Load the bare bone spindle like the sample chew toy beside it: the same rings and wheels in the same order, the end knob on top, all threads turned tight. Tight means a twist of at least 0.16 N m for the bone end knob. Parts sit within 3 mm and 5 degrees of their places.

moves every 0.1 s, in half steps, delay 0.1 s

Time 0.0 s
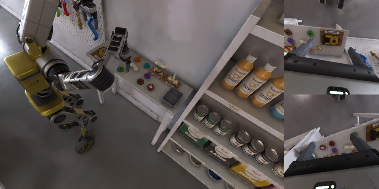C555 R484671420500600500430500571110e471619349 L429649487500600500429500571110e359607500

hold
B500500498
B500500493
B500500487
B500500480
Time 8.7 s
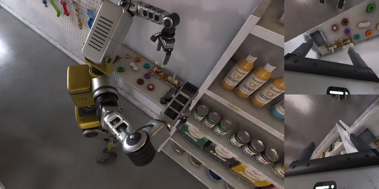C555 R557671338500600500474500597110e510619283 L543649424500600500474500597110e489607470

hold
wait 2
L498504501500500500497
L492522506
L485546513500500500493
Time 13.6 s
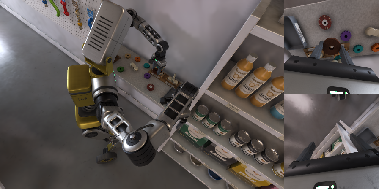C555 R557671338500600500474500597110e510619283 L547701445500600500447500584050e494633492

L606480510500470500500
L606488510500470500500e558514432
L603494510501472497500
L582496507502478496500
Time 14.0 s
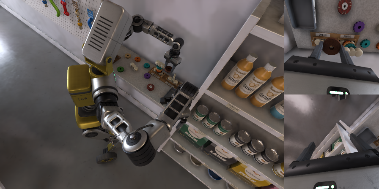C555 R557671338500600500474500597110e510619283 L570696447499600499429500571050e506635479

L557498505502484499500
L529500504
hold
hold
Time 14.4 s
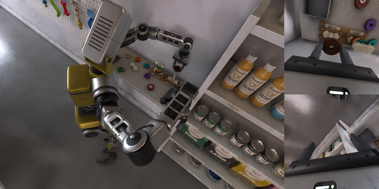C555 R557671338500600500474500597110e510619283 L583695448499600500421500562050e514640467

hold
L501516502
L503534501
L502546503
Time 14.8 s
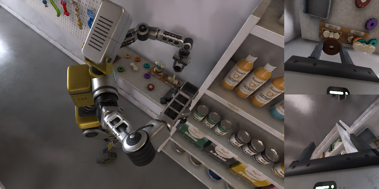C555 R557671338500600500474500597110e510619283 L583696448500600500421500562050e514641468

L502544503
L501534502
L500526500
L500522500e500504500
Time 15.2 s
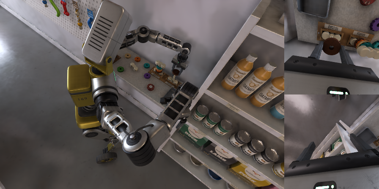C555 R557671338500600500474500597110e510619283 L584705448500600500421500562050e515645469

L500520500
L501520497
L499528498
L500536500
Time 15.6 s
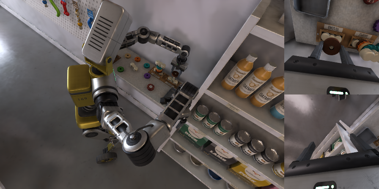C555 R557671338500600500474500597110e510619283 L584710448500600500421500562050e515647469

L501544502
L500546500
L500542500
L500532500
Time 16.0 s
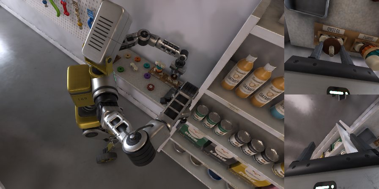C555 R557671338500600500474500597110e510619283 L584719448500600500421500562050e516652469

L500520500
L500510500
hold
hold
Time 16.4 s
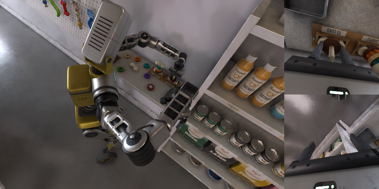C555 R557671338500600500474500597110e510619283 L584724448500600500421500562050e516654469

L500502500500500500525
hold
hold
hold
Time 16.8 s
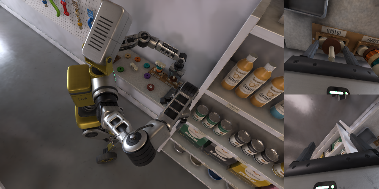C555 R557671338500600500474500597110e510619283 L584725448500600500421500562075e516654469

L500486500
L500464500e496472498
L500436500
L500410500
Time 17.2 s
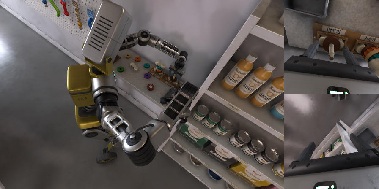C555 R557671338500600500474500597110e510619283 L584719449500600500421500562075e516652469

L492402506
L475408520
L453434537
L433470555e442462575
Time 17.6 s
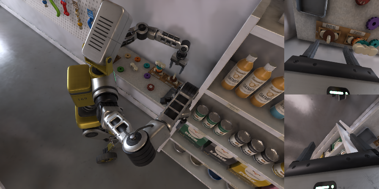C555 R557671338500600500474500597110e510619283 L580699451500600500421500562075e512642472

L420494564e431472583
L415500567e427484581
L415500567e421492575
L415502567e418496568
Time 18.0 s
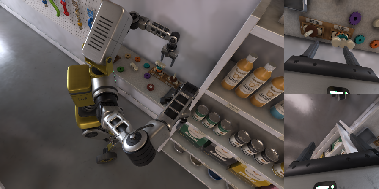C555 R557671338500600500474500597110e510619283 L562697465501600500421500562075e498635489

L417502566
L417502566
L417508566
L418516568
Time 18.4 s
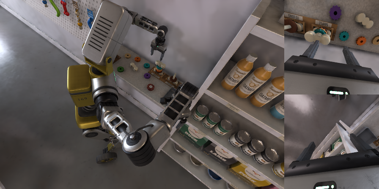C555 R557671338500600500474500597110e510619283 L544698480501600500421501562075e479636504

L418526565
L423536562
L425546560
L428554558
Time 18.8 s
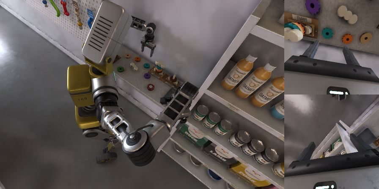C555 R557671338500600500474500597110e510619283 L526704494500600500421500562075e459645513

L435564551
L446574541
L463572527
L483560514
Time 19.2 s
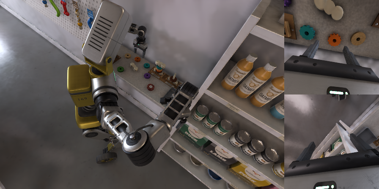C555 R557671338500600500474500597110e510619283 L513719504500600500421500562075e443656515

L495538503
L500516500
hold
hold
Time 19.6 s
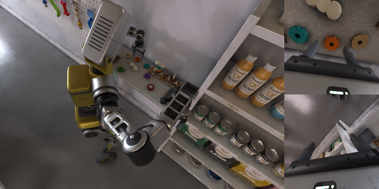C555 R557671338500600500474500597110e510619283 L512726505500600500421500562075e441659515

L500512500
L500526500e504510502
L501530502e507512503
L501524502
